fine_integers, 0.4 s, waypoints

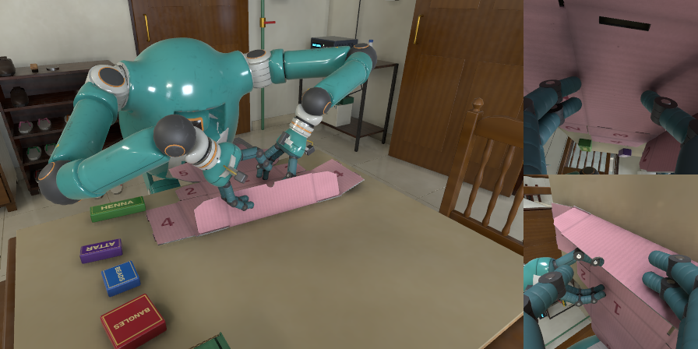R 528 -27 103, -10 74 -67, 10 -66 -75, 72, tips 0 -47 146, 12 45 147, -12 40 146. L 425 77 35, -9 -51 -86, 100 -3 -8, 59, tips 0 39 145, 12 -37 147, -12 -37 146. Base. Camera 1112 -362 475, -76 46 -46, 51 86 0
52784,-2698,10254,-22931,-1731,648,7216,0,-4668,14582,1151,4502,14668,-1151,4013,14631,42525,7736,3469,19608,19406,-6279,5920,0,3910,14506,1151,-3701,14697,-1152,-3740,14638,0,0,0

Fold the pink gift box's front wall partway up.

56989,-4635,10302,-22447,-2981,1361,7610,0,-4671,14578,1151,4557,14669,-1152,4813,14631,42674,7924,2716,19605,19602,-6365,7065,0,4986,14561,1152,-3812,14651,-1151,-3770,14603,16,2,0
